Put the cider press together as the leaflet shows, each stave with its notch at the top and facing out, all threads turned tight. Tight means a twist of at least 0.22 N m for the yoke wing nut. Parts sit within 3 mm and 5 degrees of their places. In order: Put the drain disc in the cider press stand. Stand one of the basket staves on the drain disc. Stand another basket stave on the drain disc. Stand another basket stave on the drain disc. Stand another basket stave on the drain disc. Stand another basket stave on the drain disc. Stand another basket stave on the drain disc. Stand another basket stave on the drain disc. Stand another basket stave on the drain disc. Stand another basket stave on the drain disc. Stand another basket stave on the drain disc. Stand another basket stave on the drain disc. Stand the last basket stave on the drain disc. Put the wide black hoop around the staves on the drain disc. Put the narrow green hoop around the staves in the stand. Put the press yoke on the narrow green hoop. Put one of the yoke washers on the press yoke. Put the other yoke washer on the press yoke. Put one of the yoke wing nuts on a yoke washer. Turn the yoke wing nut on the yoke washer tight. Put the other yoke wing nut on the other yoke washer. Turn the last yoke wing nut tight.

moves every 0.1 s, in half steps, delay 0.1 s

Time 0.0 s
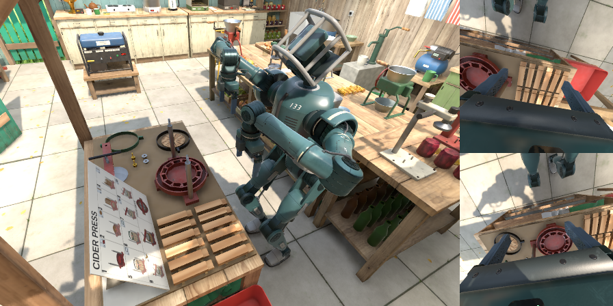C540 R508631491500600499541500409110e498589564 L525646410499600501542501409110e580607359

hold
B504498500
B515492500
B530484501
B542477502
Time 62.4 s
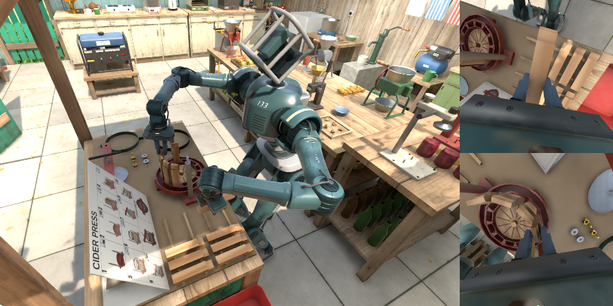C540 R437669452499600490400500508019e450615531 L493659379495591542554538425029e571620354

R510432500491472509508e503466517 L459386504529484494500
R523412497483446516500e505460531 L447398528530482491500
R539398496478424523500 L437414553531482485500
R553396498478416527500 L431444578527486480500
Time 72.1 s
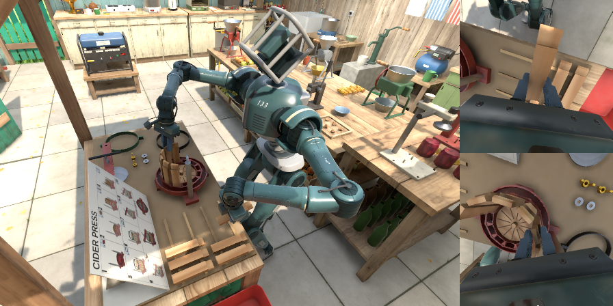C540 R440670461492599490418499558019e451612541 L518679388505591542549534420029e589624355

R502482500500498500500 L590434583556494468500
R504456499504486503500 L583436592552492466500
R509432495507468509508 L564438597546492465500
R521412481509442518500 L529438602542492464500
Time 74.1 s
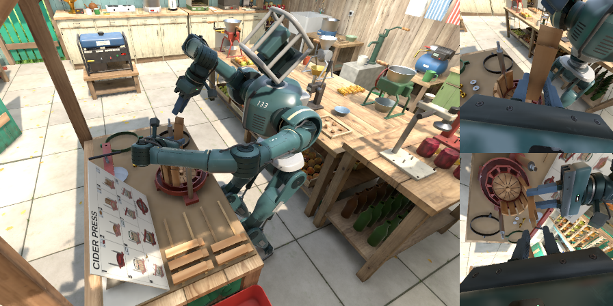C540 R462609439452587492468474409027e470576514 L458637434531541586594499467029e517614382

hold
hold
L500500500
hold
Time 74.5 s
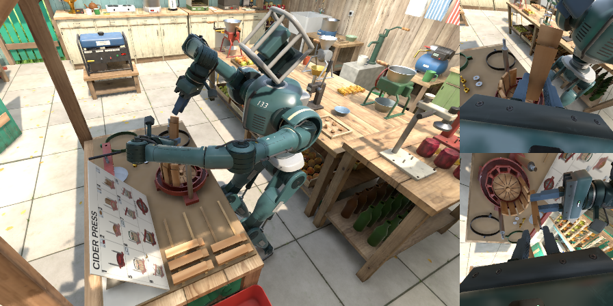C540 R462609439452587492468474409027e470576515 L457637434530541586595498467029e516614383

hold
hold
R498504500
R494512499
R488522498
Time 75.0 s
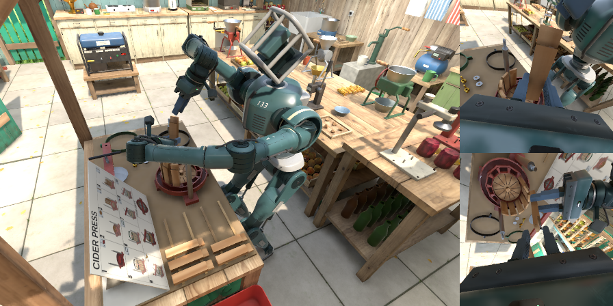C540 R461610439452587492467474409027e470576515 L457637434530541586595498467029e516614383

R484528498
R484528498
R488524498
R492514499
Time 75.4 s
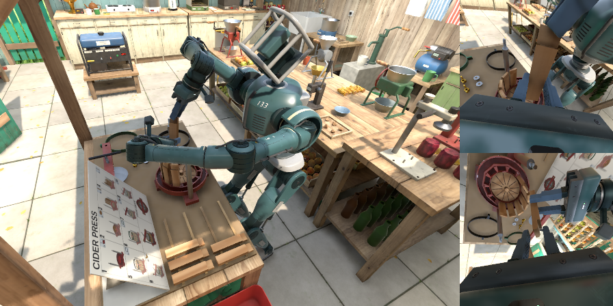C540 R458616439452587492467474409027e468579515 L457637434530541586594498467029e516614383

hold
R500500500
R500500500500500500473
hold
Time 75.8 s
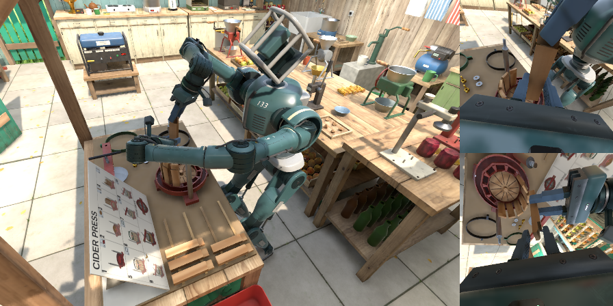C540 R458617438452587492467474409027e467579515 L457637434530541586594498467029e516614383

hold
hold
hold
hold
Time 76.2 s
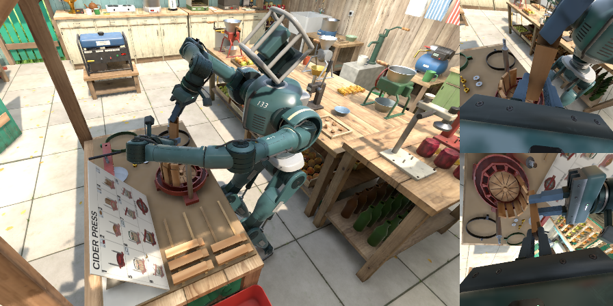C540 R458617438452587492467474409009e468579515 L457637434530541586594498467029e516614383

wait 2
L500500498500500498510
L500500498500500498509
hold
L500500502500500500500
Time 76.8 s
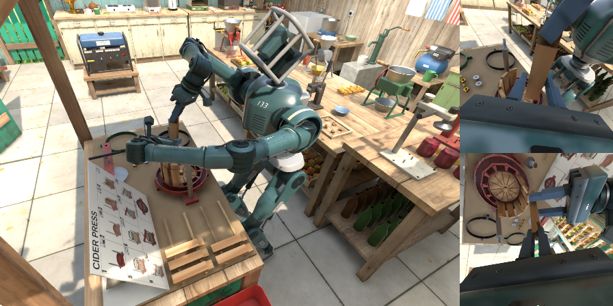C540 R458617438452587492467474409009e467579515 L457637434531541586595498467038e516614383

R502502500 L499498496
R502504500500496498500 L496494487500500502500
R508522499505484493500 L499496467499502508500
R519550497512466486500 L507506444499506518497
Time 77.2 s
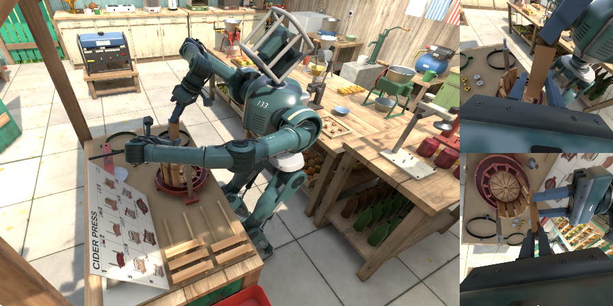C540 R458619438455589491471476407009e466580515 L457636430530542585594500467038e516614383

R527580494517452484500 L524524425499512530500
R532604489519442485500 L546546416496516540500
R527612484516440490500 L562562415491518541500e574504431
R521608483512446498500 L569570412488520541500e577504435
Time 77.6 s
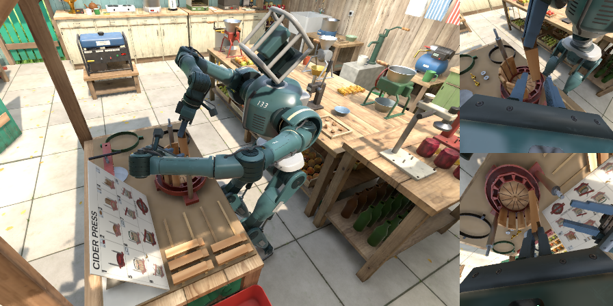C540 R464639436468594487509490401009e460591514 L466645413526553581587523457035e527615372

R509594483509456507500 L570572416484522536500e575508445
R499584484506462515500 L572574416481522533500e576508451
R492564489501472516500 L572572418477522529500
R491550494501480516500 L572572416474522526500
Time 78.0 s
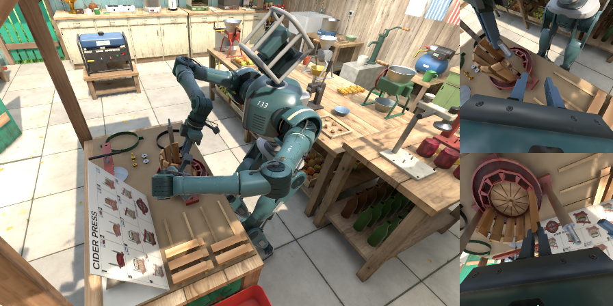C540 R464657433464591482537497407009e458599512 L481661395523569569572536440035e544617362

R492530497500488512500 L572574416470522524500
R496514497 L572576416467522519500
R498504500500500502500 L569576420463522516500e572504481
L562576427459520514500e567502486
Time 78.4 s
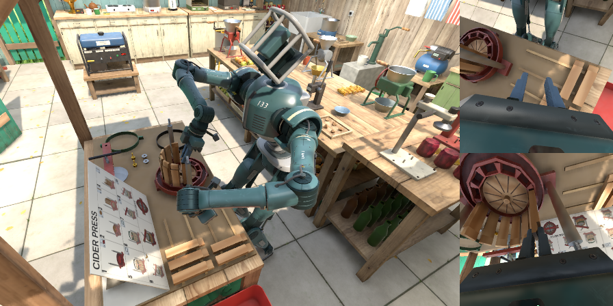C540 R463662432459589480542499409009e457601511 L496677377520587546555529422035e560619356

L552576437457518514500e554504490
L540574450460516510500
L530566464464512509500
L518552478471508506500
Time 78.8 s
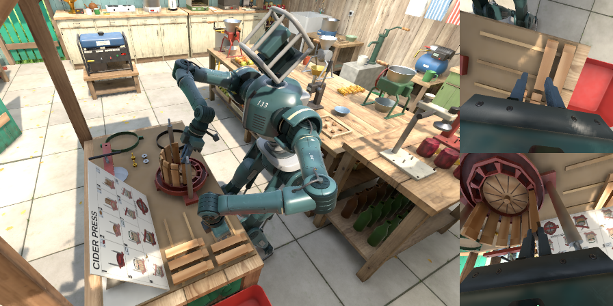C540 R463662432459589480541499409009e457601511 L505692366516597517544508410035e570620354

L508532489481504503500
L503514496490502500500
hold
L500500500
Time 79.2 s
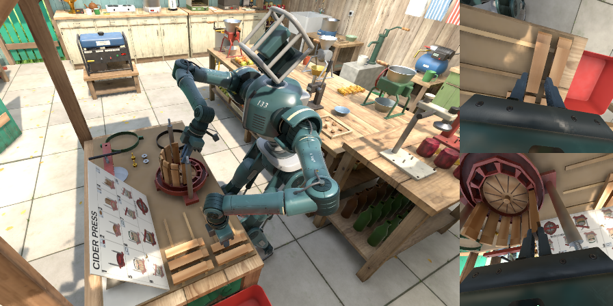C540 R463662432459589480541499409009e458601511 L507697365515599507541500409035e570621354

hold
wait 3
R500502500 L500508500
R500506500 L502516500
R498510500 L504530501
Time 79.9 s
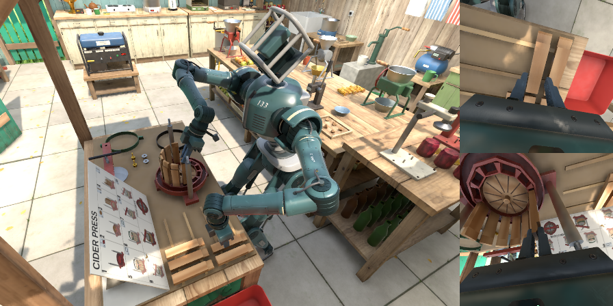C540 R463662432459589481541499409009e457601511 L507699365515599507541500409035e570622354

R498512500 L504540503
R498514500 L504540503
R500514500 L502532500
L502520500
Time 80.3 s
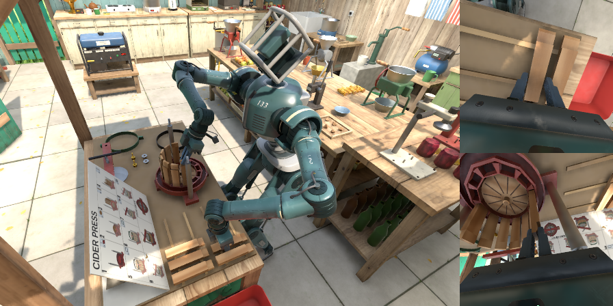C540 R462665432459589481541499409009e457602511 L507707365515599507541500409035e569624354

R500504500
L500502500
hold
L500500500500500500485
hold
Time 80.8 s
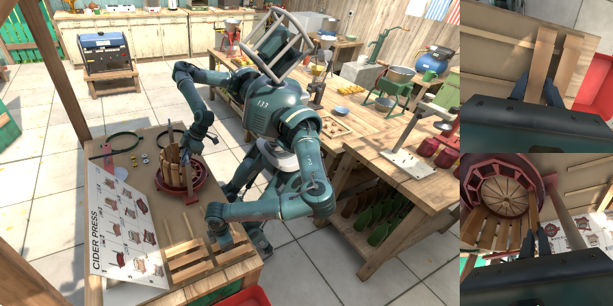C540 R462665432459589481541499409009e457603511 L507707365515599507541500409035e569625354

hold
hold
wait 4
R500504500 L500490500
R500510500 L500478502502500500500
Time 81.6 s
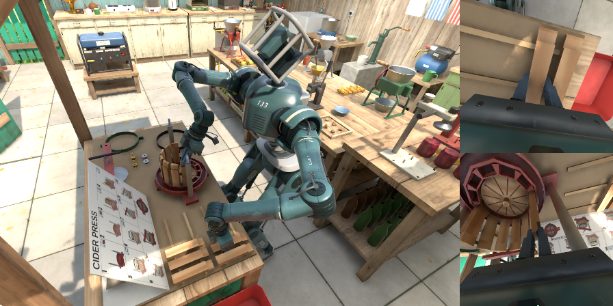C540 R462666432459589481541499409009e457603511 L508707365515599507541500409029e569624354

R500516500 L497460508506492501500
R502520500500500500510 L494448515514480502500e514482500
R500516500 L483438532526462504500
R500508500 L474434549538446506500
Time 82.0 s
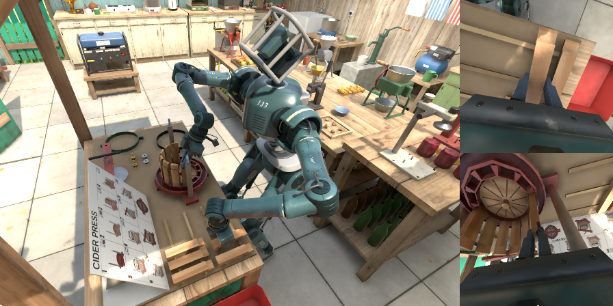C540 R463669432459589481541499409016e457605510 L506698368512598516551508414029e572621354

R500502500 L466432561544440503500
L461428569549438500500
R502494500 L460424573551440496500
R504482503500500498500 L460420573552442492500
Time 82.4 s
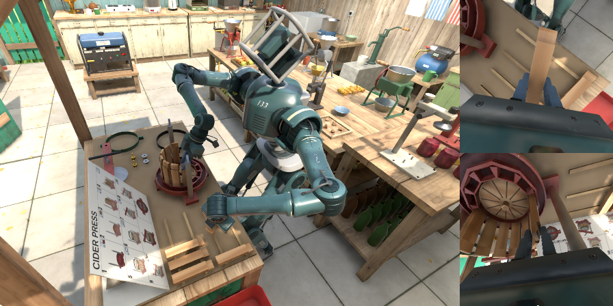C540 R463669432459589481541499409019e457605510 L498681383494584553584533457029e575622354

R510456504499498492500 L461416571554444488500
R515432504497498483508 L461412571559448485500e512496502
R524408500494496473500 L461410565561452483500
R532394491491494464500 L464412559559458483500
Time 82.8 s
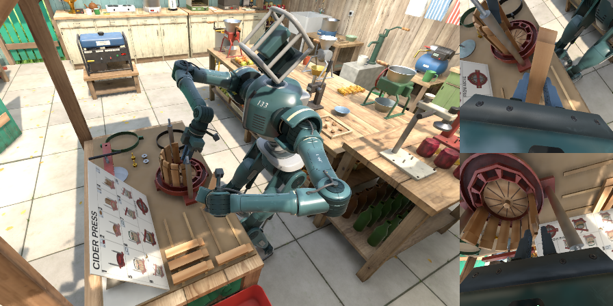C540 R465659433467592479542494410027e456600515 L490665396478562576595532501029e578621354

R536388477490494462500 L469420554555464482500
R535392469491494464500 L473430544551470484500
R533400461491494468500 L479444531545478487500
R531410458490496472500 L486458522536484489500
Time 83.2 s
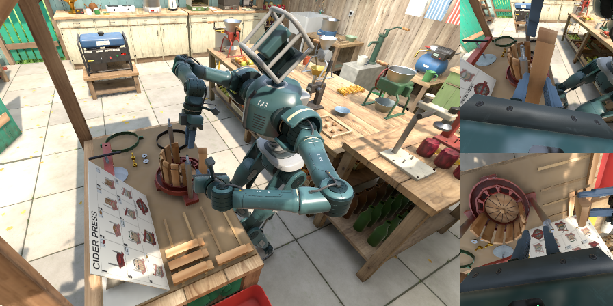C540 R474632427497595470543474413027e458596514 L483647407462530588592510537029e579623354

R526422462490496474500 L492476513521490493500
R522436465491496478500 L497490506511496498500
R514460476494498485500e511490483
R508480485495500491500 L500500500
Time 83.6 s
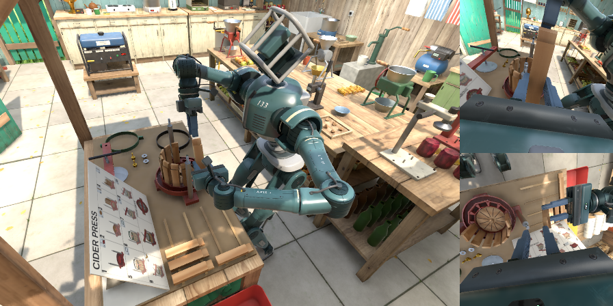C540 R478619420512593465540463416027e461594508 L482644409459521589591503542029e580624354

R503494494
R500500498
hold
hold
hold
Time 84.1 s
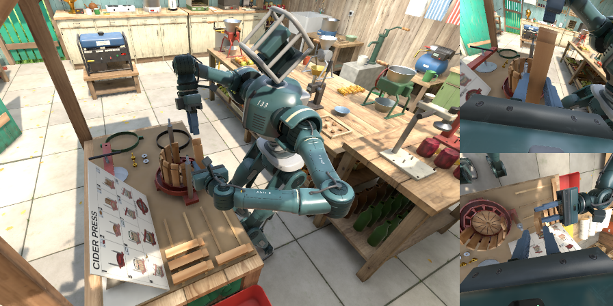C540 R479618419514592463539461417027e461594508 L482644409459521589591503541029e580623354

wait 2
R500504498
R503510494
R506522489
R506530485
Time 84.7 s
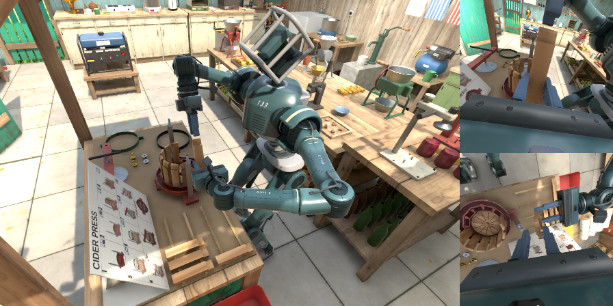C540 R480621417514592463539461417027e461595507 L482644409459521589591503541029e580623354

R506532487
R504528488
R501516492
R501506496
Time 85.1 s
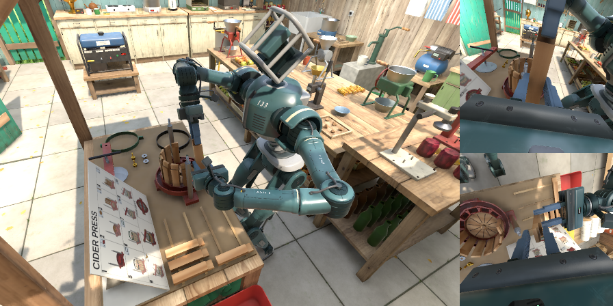C540 R480626415514592463539461417027e461598506 L482644409459521589591503541029e580623354

R500502500
R500502500500500500473
R500500500
hold
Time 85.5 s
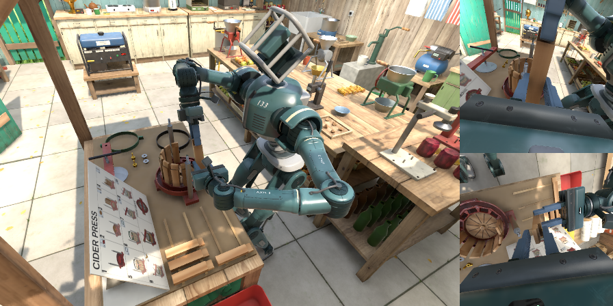C540 R480626415514592463539461417012e461598506 L482644409459521589591503541029e580623354

hold
hold
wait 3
L500500500500500500510
L500500500500500500509
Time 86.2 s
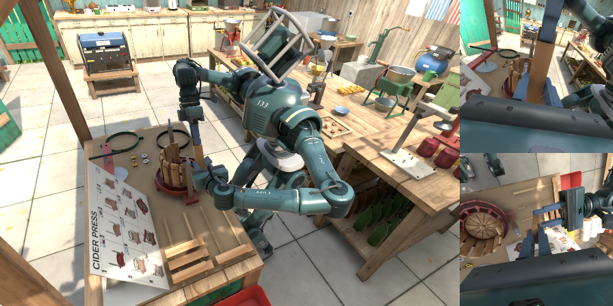C540 R481626415514592463539461417009e461598506 L482644409459522589591503541032e580623354

hold
hold
R500502502 L503498494
R501504506502498498500 L506496485
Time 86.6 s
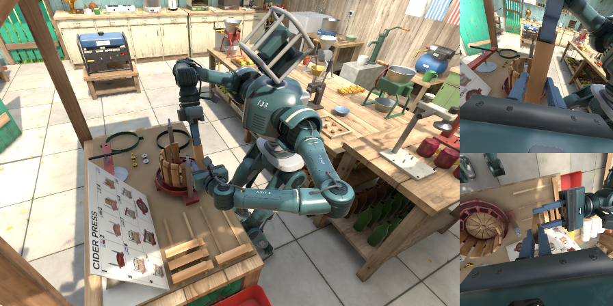C540 R480626415514592464539461417009e461598506 L483643408459522589591503541038e580623354

R501518520506490499500 L510500473491502505500
R500542540512480500500 L516506460478506513497
R497568560518470503500 L518520452460514522497
R491584571521464505500 L514538452443522529500e498484502
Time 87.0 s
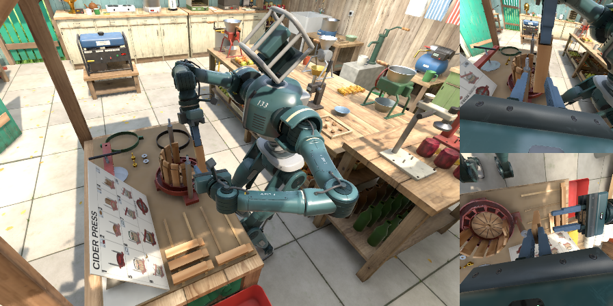C540 R480634423518595473550468420009e458602509 L486645401461532586592518535035e583623354

R483590572520462511500 L508554451434530536500
R476586561520466515500 L502562448432536536500
R473576544517468519500 L499568443432540532500
R473570530515470521500e498508500 L494572438431542528500
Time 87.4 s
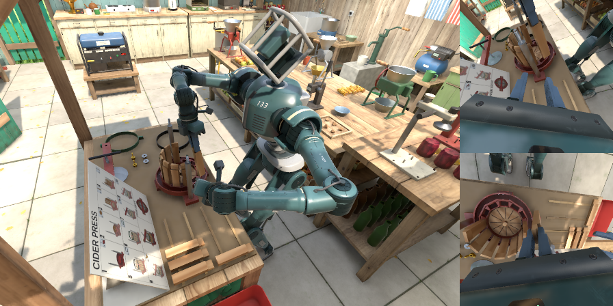C540 R475655437510599493574488434009e455609513 L486660388470567568585551488035e579621354

R477558521513476520500e501504494 L488576437431544524500
R484540510510484516500 L480578436434546518500
R491524505507490509500 L470580433435546514500
R496510499 L462580433436546510500e443496505
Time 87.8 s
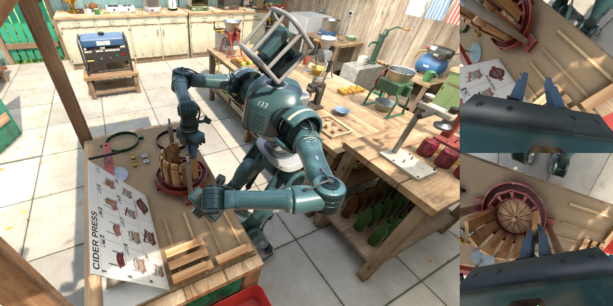C540 R472663439501600500582499442009e455610512 L481677374478590538565543438035e570620354

R500502500 L455576438438542506500e436496508
L450572444443536501500e429496513
L453566452449528500500
L457558463458520499500
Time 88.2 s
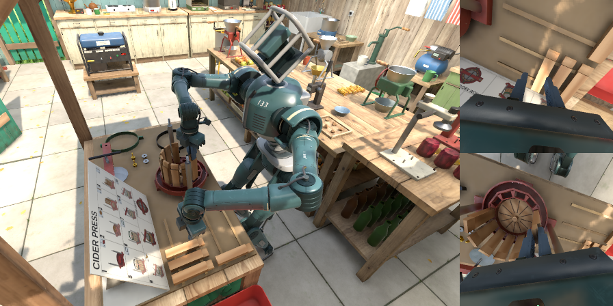C540 R472663439501600500582499442009e455610512 L471692363483598505545512412035e556620357

L470542475468512499500
L484526487480506499500
L495512495492504501500
L498504500
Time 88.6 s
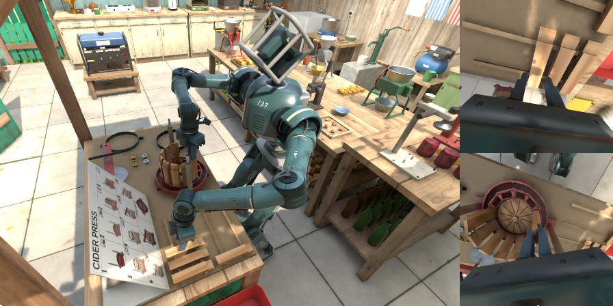C540 R472663439501600500582499442009e455610512 L468697360483598494541501409035e549621359

L500502500500500500500
hold
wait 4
R500502500 L500508500
R500506500 L498516500
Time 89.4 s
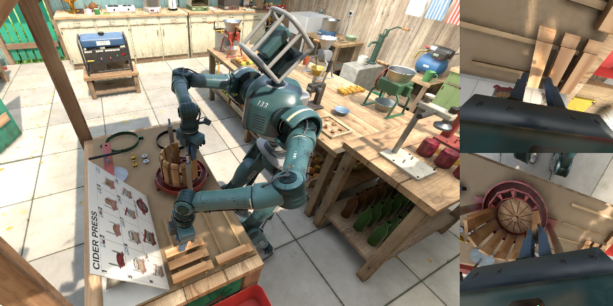C540 R472663439501600500582499442009e455610512 L468697360483598494541501409035e549621359

R500510500 L498530500
R498512500 L498540498
R498514500 L498542498
R500514500 L496532497
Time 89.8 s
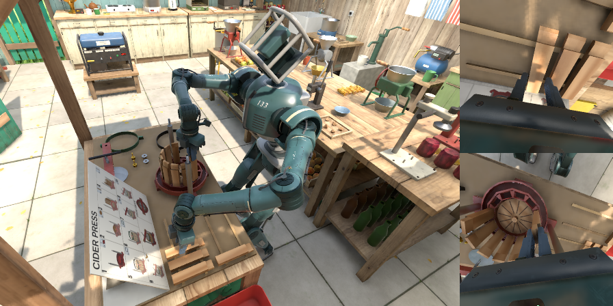C540 R471665439501600500582499442009e455612511 L468705360484598494541501409035e547625360

R500510502 L498518500
L500508500
R500502500498500500500 L500502500
hold
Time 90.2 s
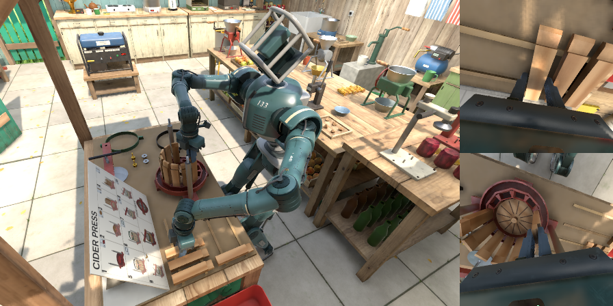C540 R471667439501600500582499442009e454612512 L467707360483598494541501409035e547626360

hold
L500500500500500500485
hold
hold
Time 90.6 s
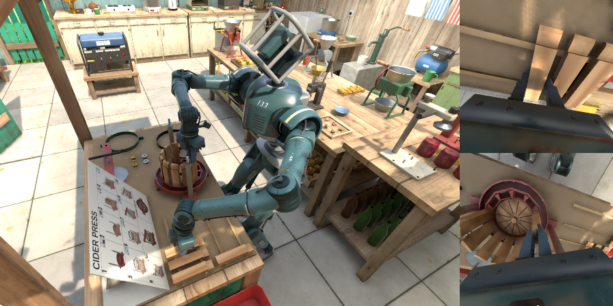C540 R471667439501600499582499442009e454612512 L467707360483598494541501409030e547626360

hold
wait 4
R500504500 L500490500
R500508500 L500476500
R500516500 L501450504504496501500
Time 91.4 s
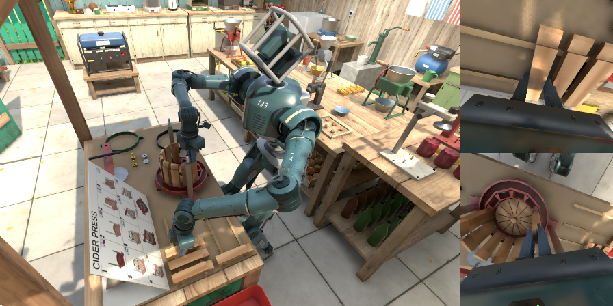C540 R471668439501600499582499442009e454613512 L467705360483598494541501409029e547625360

R500520500500500500510 L502428511508492499500
R500516500 L507404521516484501500e521462493
R500508500 L513392534524478502500e528458492
L520390552528472500500
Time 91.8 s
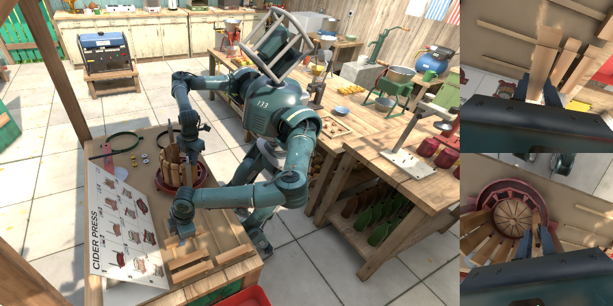C540 R471671439501600500582499442019e454615512 L469686364483598503551511415029e552617358

L526398567530470501500
R500494500 L529410584530466501500
R500482502 L532418594530464501500
R495458507495500495500 L532430602529464498500
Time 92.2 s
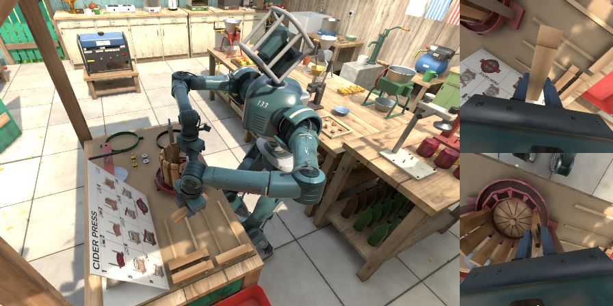C540 R471669439501600500582499442019e454614512 L475666381479596519569528434029e561612356

R486436514489500490508 L534436609529462498500e529480498
R471418528482500483500 L531446614529458498500e524480500
R459410540477500478500 L530454620531456499500e518484501
R452406549475500478500 L525462623531454499500e508486501
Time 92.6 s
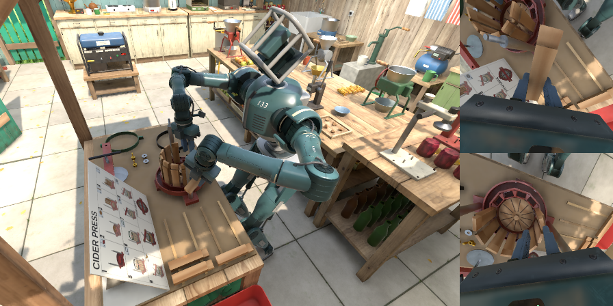C540 R465650446515598485580479444027e452611525 L482653408471590533587539469029e566608356

R453408551477500480500 L519466622533454497500e495480505
R456412548480500483500 L513474625535452497500
R461420542484500485500 L504482626535448495500
R468432535486500486500 L487488619537446496500
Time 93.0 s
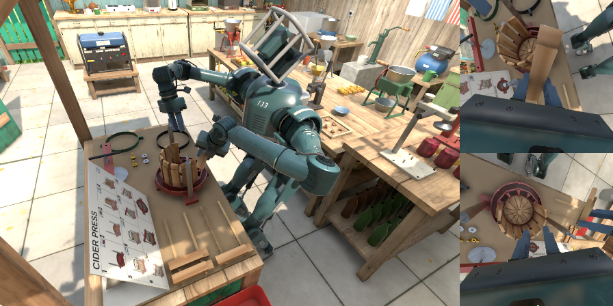C540 R456632456526592471577462449027e451609540 L485648435459582541591539512029e562603358

R475446530490500488500 L473494607539448496500
R480464521493502493500 L453502590541446496500e431472530
R488478512495500495500 L432508572545442495500e424488531
R495488505 L422510546547444495500e430532519
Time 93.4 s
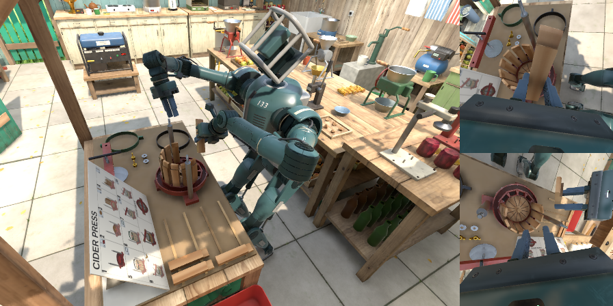C540 R453625460531589466575455451027e452609544 L476648451447572545581527552029e547598364

L420510518547448497500e448560506
L433508500539458498500e470554499
L455506493529470498500e484538499
L473502494518482499500
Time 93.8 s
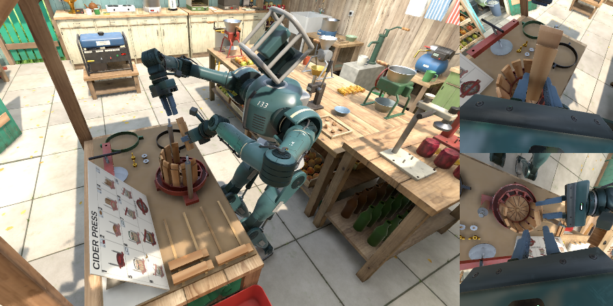C540 R453624460531589466575455451027e452609544 L462650453434560545559505580029e539609365

L488500496508492501500
hold
hold
hold
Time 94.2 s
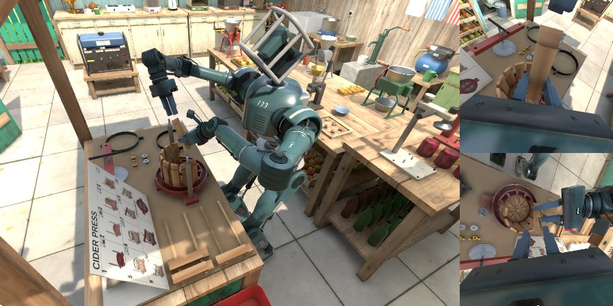C540 R453624460531589466575455451027e452609544 L461650453433559545558503581029e539610365

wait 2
R502506498
R505512495
R507522491500502500500
R512528488
R512528490
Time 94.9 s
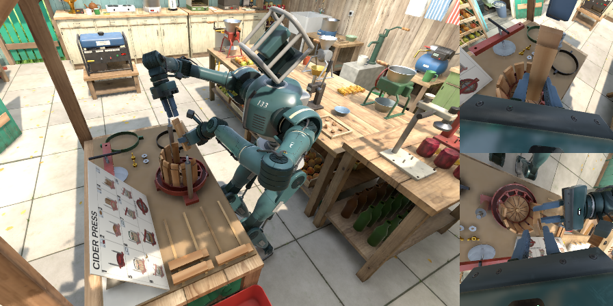C540 R454628459531589466574455450027e451611544 L461650453433559545558503581029e539610365

R509522491
R505514495
hold
hold
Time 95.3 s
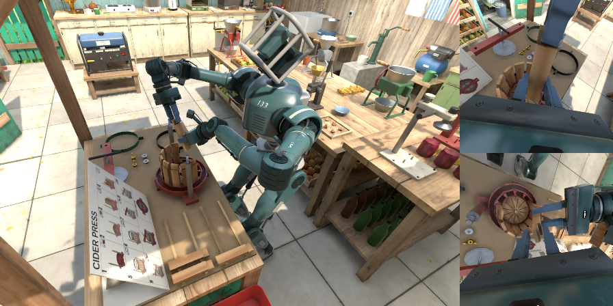C540 R455632457531589466574455450027e451612544 L461650453433559545558504581029e539610365

R500500500500500500473
hold
hold
hold
